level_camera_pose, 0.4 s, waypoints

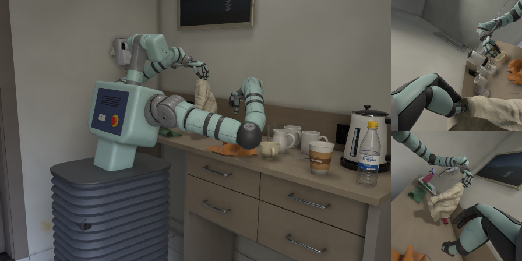R 172 230 1646, -13 88 46, -24 -48 85, 41, tips 13 13 105, 18 66 105, 3 66 105. L 49 114 1920, 47 88 -3, -79 43 44, 0, tips 12 -29 105, 15 -39 104, 4 -39 106. Base. Camera 1259, 0 20 98, 100 -2 0
R543557662487588546476452585041t500500500i500500500m500500500 L512529730547588497421543544000t500500500i500500500m500500500 B500500500

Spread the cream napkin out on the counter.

R543557662486587548477450584041 L512525730550586497422547542000t503481493i502509497m500506497
